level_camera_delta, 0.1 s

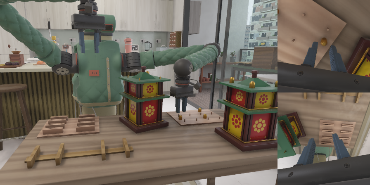R -181 7 747, 0 100 0, -87 0 -49, 40. L 210 297 936, 0 100 0, -87 0 -49, 28. Camera 1115, 0 22 98, 100 -1 0

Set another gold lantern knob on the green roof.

R500500500 L500510500
